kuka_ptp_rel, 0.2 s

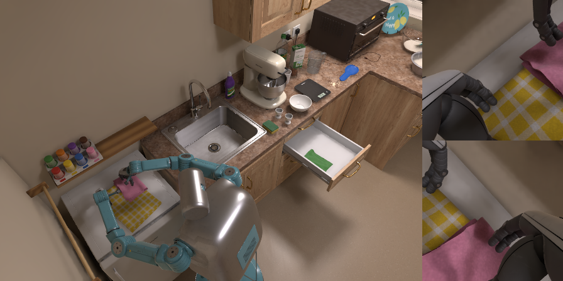R joints 90 4 -63 61 36 -79 55, 708 -21 892, 3 7 -100, 100 -7 3, 62, tips 15 9 125, 21 85 125, 4 85 125. L joints 84 17 -49 61 47 -70 19, 732 134 884, 1 -8 -100, -97 24 -3, 61, tips 15 -9 125, 21 -85 125, 4 -85 125. Torso joints 187. Base. Camera -341 528 2399, 39 -53 -75, -85 -53 -6

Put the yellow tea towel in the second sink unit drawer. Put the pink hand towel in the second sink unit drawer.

R: PTP_REL {A1 -0.22, A2 0.00, A3 -0.07, A4 -0.04, A5 -0.14, A6 0.21, A7 0.06}
R: GRIP(61.8)
L: PTP_REL {A1 -0.31, A2 -0.01, A3 -0.04, A4 -0.04, A5 -0.13, A6 0.32, A7 -0.01}
L: GRIP(61.6)
